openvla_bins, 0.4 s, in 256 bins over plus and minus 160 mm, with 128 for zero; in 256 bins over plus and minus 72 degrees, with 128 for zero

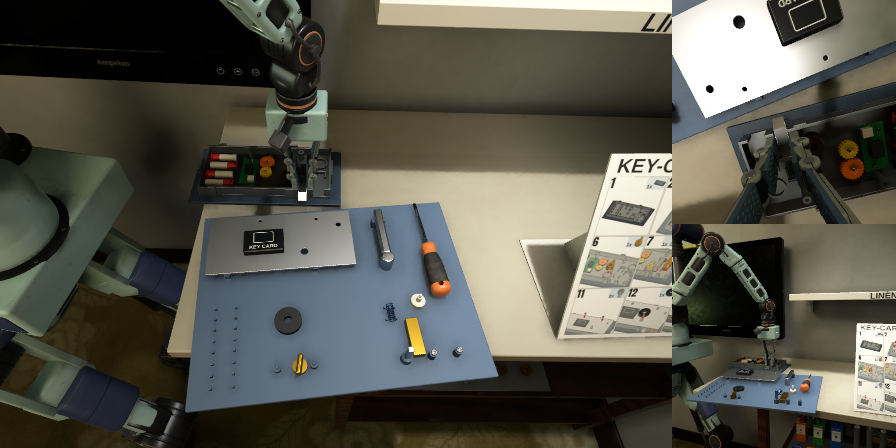R -65 -88 763, -2 58 81, -100 -2 -1, 15. Base. Camera 613, 3 -59 -81

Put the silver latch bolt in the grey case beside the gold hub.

128 128 128 128 128 128 56 128 128 128
